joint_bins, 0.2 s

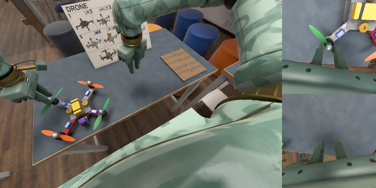R joints 119 40 -106 116 131 -96 81, 439 -154 121, 0 0 -100, 36 -93 0, 26. L joints 80 44 -63 105 128 -133 -172, 495 224 87, 0 0 -100, -99 13 0, 26. Torso joints 277. Base. Head -29 60. Camera 150 -32 435, 44 -24 -87, -48 -88 0

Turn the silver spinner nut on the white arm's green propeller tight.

128 128 128 128 128 128 128 60 150 134 118 129 147 126 156 139 128 128 128 128 128 128
